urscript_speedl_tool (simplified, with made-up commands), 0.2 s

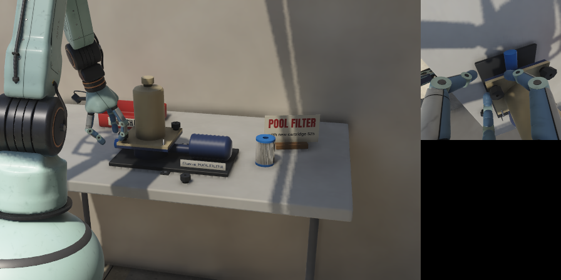R -279 539 1365, 22 97 13, 82 -25 52, 52, tips 0 -36 147, 31 18 146, -29 9 145. Base. Camera 1389, 0 38 93, 100 1 0

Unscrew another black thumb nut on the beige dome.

speedl(in_tool([0.018, 0.052, 0.014, 0.00, 0.00, 0.00]), a=5)
rq_move(146)
set_thumb([0.000, 0.000, 0.000])
set_index([0.000, 0.000, 0.000])
set_middle([-0.023, 0.009, 0.000])
set_base([0.000, 0.000, 0.00])
